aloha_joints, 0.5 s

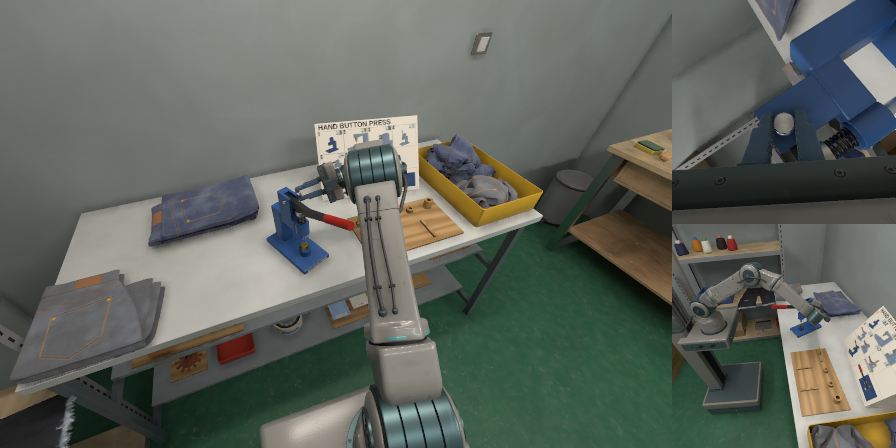R joints 10 57 -14 71 -101 -95 -15, 696 11 217, 13 94 -30, -45 -22 -87, 20. Torso joints 529. Base. Head -18 43. Camera 2 125 745, 69 -22 -69, -31 -95 0
[0.180, 0.987, -0.250, 1.235, -1.758, -1.651, -0.267, 0.18, 0.529, 0.000, 0.000, 0.000, -0.313, 0.756]

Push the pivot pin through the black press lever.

[0.171, 0.976, -0.248, 1.261, -1.756, -1.642, -0.277, 0.08, 0.529, 0.000, 0.000, 0.000, -0.313, 0.756]
